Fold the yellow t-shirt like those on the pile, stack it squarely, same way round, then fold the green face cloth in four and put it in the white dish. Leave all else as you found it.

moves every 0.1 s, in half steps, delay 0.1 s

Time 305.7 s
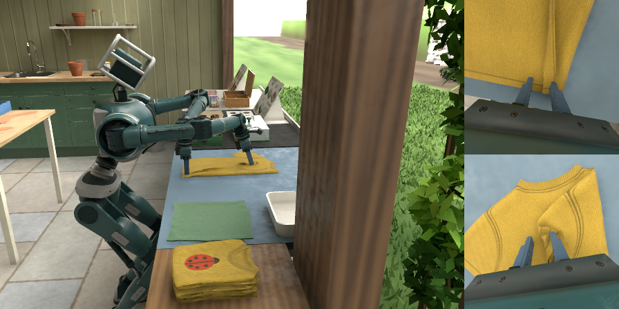C518 R525656679530595503508500400034e471595612 L451656652500600500508500400034e462586724

hold
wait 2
R500502503
hold
R500502500
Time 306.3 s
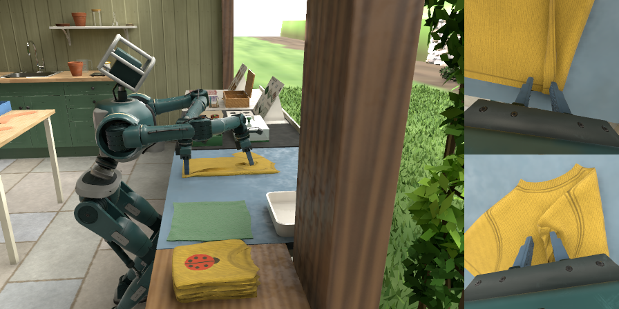C518 R525656679530595503508500400034e471595613 L451656652500600500508500400034e462586724

hold
hold
hold
R500500510 L500502510
R498502519 L498504519
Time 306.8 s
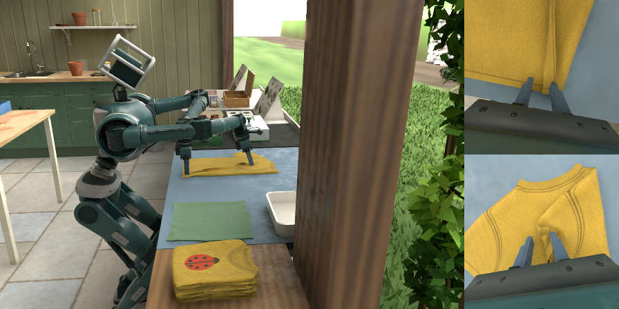C518 R525656679530595503508500400034e471595613 L451656652500600500508500400034e462586725

R498502523 L498504523
R499502522 L499502522
R499500522 L499500522
R498500523500498497500 L499500522
